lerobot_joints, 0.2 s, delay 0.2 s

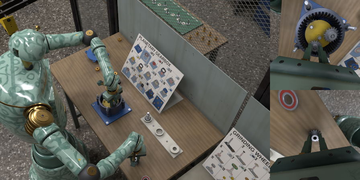R joints 66 59 -81 95 100 -89 -19, 459 -355 30, -1 0 -100, -99 14 1, 23. L joints 92 8 -104 92 112 -90 50, 428 -13 99, 0 0 -100, 87 49 0, 23. Torso joints 352. Base. Camera 281 -987 1511, 16 58 -80, 96 -28 0
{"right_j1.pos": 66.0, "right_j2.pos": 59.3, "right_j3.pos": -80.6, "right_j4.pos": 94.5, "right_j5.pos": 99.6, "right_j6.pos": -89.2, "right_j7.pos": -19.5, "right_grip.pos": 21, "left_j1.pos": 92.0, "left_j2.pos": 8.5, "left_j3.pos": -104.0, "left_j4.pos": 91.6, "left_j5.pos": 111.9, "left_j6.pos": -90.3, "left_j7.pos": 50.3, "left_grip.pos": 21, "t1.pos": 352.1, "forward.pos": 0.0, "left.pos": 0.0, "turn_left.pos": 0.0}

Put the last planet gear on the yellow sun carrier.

{"right_j1.pos": 66.0, "right_j2.pos": 59.3, "right_j3.pos": -80.7, "right_j4.pos": 94.5, "right_j5.pos": 99.4, "right_j6.pos": -89.1, "right_j7.pos": -19.5, "right_grip.pos": 11, "left_j1.pos": 91.6, "left_j2.pos": 8.4, "left_j3.pos": -104.1, "left_j4.pos": 91.4, "left_j5.pos": 111.5, "left_j6.pos": -90.0, "left_j7.pos": 50.2, "left_grip.pos": 34, "t1.pos": 352.0, "forward.pos": 0.0, "left.pos": 0.0, "turn_left.pos": 0.0}
